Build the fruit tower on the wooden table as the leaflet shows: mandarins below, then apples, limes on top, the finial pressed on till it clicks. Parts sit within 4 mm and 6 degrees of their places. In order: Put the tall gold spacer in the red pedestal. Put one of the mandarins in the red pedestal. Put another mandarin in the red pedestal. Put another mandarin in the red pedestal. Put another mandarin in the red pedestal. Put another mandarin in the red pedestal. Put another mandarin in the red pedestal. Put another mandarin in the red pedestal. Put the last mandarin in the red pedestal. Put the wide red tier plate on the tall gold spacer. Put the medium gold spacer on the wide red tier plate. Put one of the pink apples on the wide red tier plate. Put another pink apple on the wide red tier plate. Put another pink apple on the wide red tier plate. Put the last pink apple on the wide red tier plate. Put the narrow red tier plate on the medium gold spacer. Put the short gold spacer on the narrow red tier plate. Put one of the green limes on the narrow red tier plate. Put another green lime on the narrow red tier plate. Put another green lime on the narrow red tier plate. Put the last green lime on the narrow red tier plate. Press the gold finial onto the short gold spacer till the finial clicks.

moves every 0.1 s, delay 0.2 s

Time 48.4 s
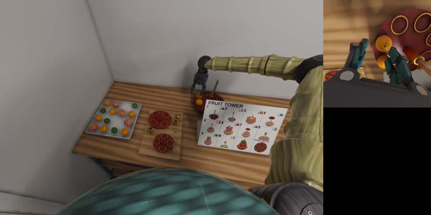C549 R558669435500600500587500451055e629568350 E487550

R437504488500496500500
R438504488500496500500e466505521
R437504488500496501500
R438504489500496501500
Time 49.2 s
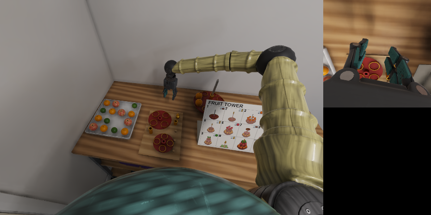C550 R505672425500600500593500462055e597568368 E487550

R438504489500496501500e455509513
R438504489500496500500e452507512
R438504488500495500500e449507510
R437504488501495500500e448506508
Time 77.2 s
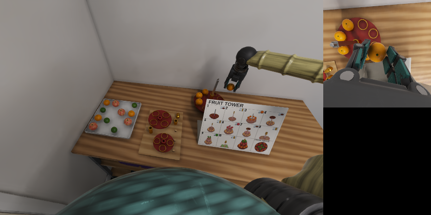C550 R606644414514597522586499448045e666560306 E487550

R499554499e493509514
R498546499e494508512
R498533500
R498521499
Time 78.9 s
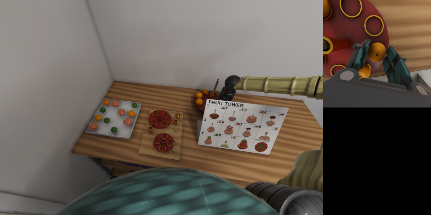C550 R606678413513597522586500448047e661565315 E487550

hold
R500498500
R500493500
R499485499
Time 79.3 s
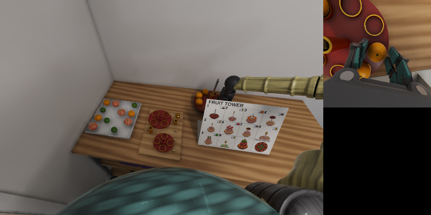C550 R606678413513597522586500448054e661565315 E487550

R495474497500499500500
R491465493500496500500
R479463486499490499500
R467469481497486498500
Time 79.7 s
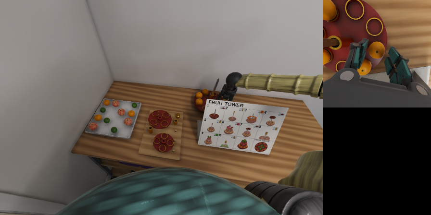C550 R604668412512597522587500451054e663563311 E487550

R453480482497482498500
R443493487497480499500
R437501492496478499500e477489535
R435506495496478499500
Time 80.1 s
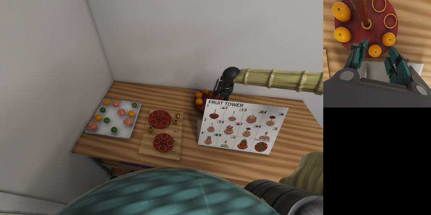C549 R586659405509597522597497474054e661559314 E487550

R435508497496479499500
R435509498497479499500
R434508499497478499500
R435508499497479499500
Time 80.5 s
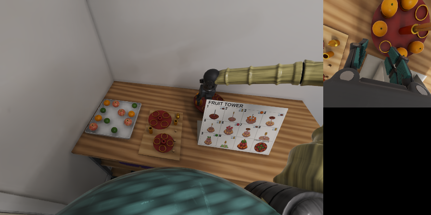C549 R558664403505598519600494506054e646555333 E487550

R435508499497479499500e455497539
R435508498497479499500e455500536
R435508498497478500500
R436507499497479500500
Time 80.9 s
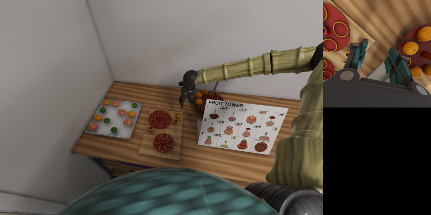C550 R531666402502599515592492537054e626552350 E487550

R436509498497479499500
R436507499497479499500
R436508499497479499500e446510525
R436508499497479499500
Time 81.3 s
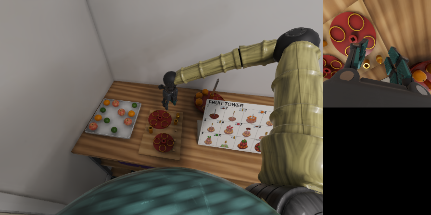C549 R503670402500599511576493565054e603553364 E487550

R437508498497479499500
R437507498497479500500
R436508498497479500500
R436508499498479499500
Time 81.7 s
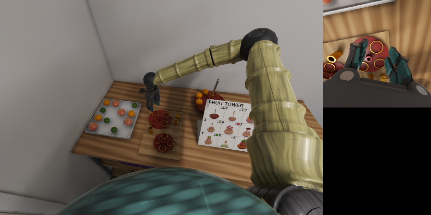C549 R476674401499600505551496586054e578557373 E487550

R439508499498480499500
R443507498498481500500
R458506499498486500500
R473504499499491500500
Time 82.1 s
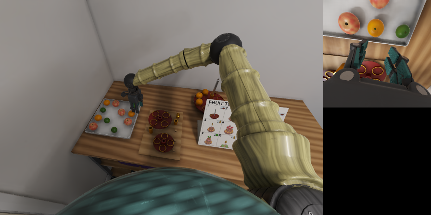C549 R450677401500600501523499597054e554564376 E487550

R488501500500496500500
hold
hold
hold
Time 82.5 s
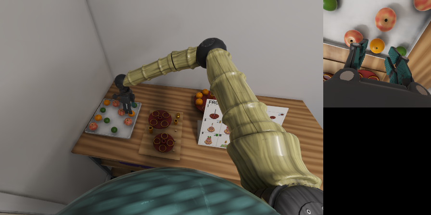C549 R442678400500600500515500599054e546566376 E487550

R500500500
hold
R500500500
R501501500
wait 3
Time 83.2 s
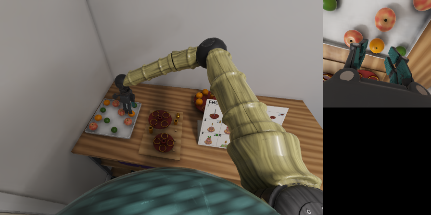C549 R442678400500600500515500599054e547566376 E487550

R499503500
R499509500
R499517499
R499522499e498517501
R499521499
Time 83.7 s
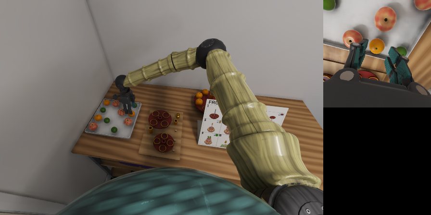C549 R442681401500600500515500599054e546569376 E487550

R500518500
R500512500
R500506500500500500487
hold
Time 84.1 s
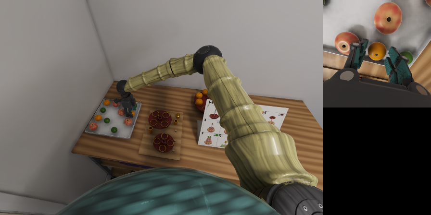C549 R442690400500600500515500599054e544575376 E487550

hold
hold
hold
R500494499500500500495
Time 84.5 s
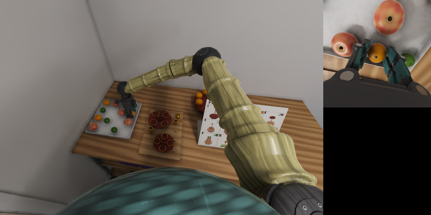C549 R442691400500600500515500599046e544575376 E487550

R501486499
R502474500
R507466501
R520469501500502500500
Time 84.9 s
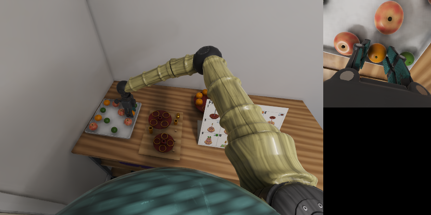C550 R442687400500600500515500599045e546571376 E487550

R536477502500503500500
R551487502500504500500
R560492502499505500500
R564495502499506500500
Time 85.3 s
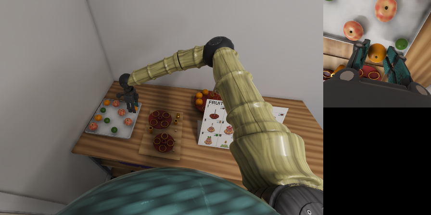C549 R453675401500600501518499598045e561562376 E487550

R565495503499506500500
R564495503500505499500
R564494503500505499500e556494483
R563495502499505499500
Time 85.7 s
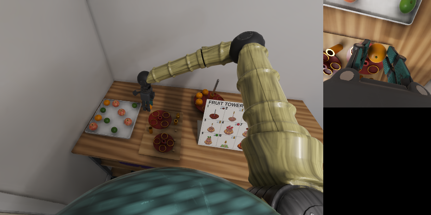C549 R481673402499600500526500596045e586558371 E487550

R564495502499505499500
R564494503500506499500
R564495503500506500500
R563494502500505500500e549499471
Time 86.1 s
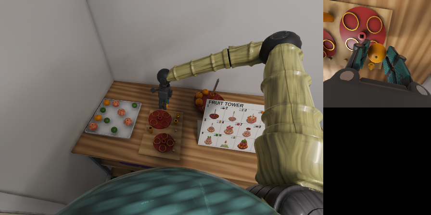C550 R508671403500600500534500594045e609555361 E487550

R564495502499505499500e548502469
R564494503499506499500e545503468
R563495503500506499500
R564495502500505499500
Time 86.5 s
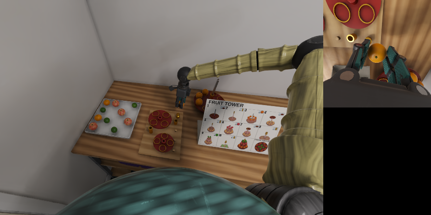C550 R536668405499600500541500591045e630556348 E487550

R562494502500505499500
R557498502500505500500
R550503502500504500500
R534512501500503499500
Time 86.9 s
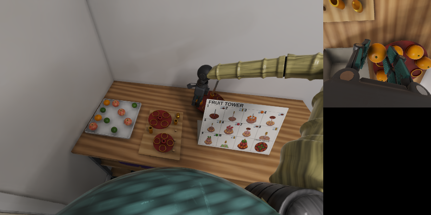C549 R563666406500600500549500587045e647557333 E487550

R518519501500502499500
R506519501
R501514500e499506502
Re500506501
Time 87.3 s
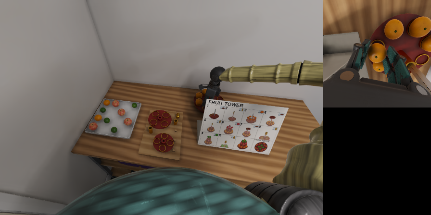C550 R576672406499600500552501585045e650560329 E487550

hold
R499500500
hold
hold
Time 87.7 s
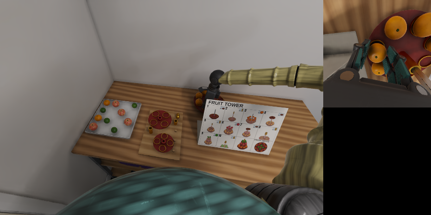C549 R576675407500600500552500586045e650562329 E487550

R499501499
R499504499
R498507500
R498509500
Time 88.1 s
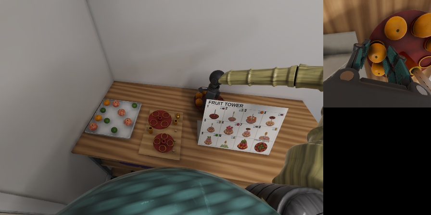C549 R576676406500600500552500586045e650562330 E487550

R499507500
R499504499500500500510
R499501499500500500509
hold
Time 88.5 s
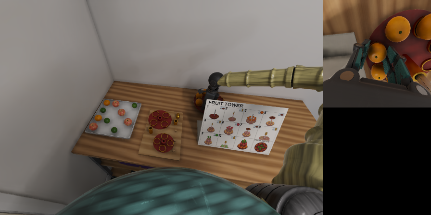C550 R576680407500600500552500586046e649563331 E487550

hold
hold
R500493500
R499486500
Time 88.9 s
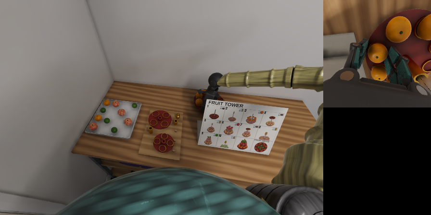C550 R576680407500600500552500586054e649563331 E487550

R495477500
R488473500
R474478503501500500500
R460488505501500501500
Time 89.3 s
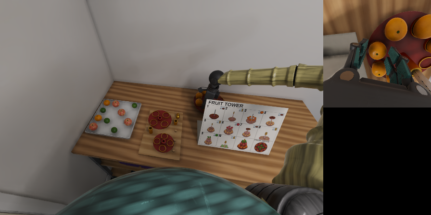C549 R574673407499600500552500586054e649560330 E487550

R448496507501500502500
R441501507501500502500
R439503506501500502500e464501533
R438504506501500502500
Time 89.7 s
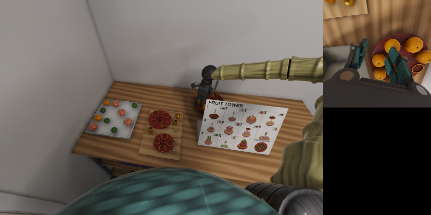C550 R556668409498600502552500585054e639557341 E487550

R439503506502500503500
R439503506
R439503507502500503500
R439503507
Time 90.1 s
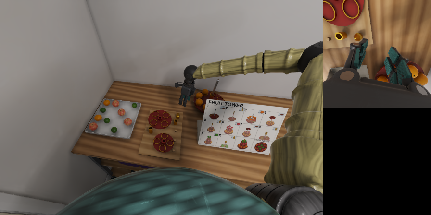C550 R530670411495600503552500585054e621557354 E487550

R439503507502500503500
R439503507502500503500e457506521
R440504506502500503500e457508519
R439504506e454509518
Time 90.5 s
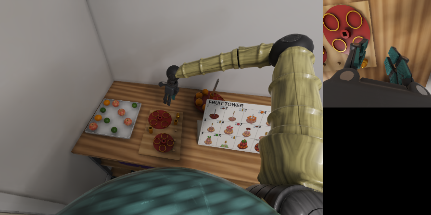C550 R504671414492600505552500585054e602558365 E487550

R440502507502500502500
R439503507502500503500
R439503507502500503500
R440504507502500502500
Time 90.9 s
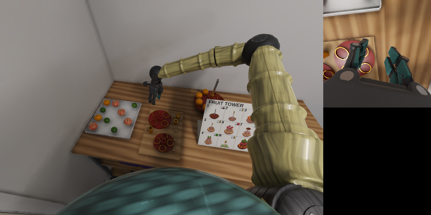C550 R478673417489599507552500585054e581562372 E487550

R440503507502500502500
R439503507502500503500
R440503507502500503500
R441503508502500503500
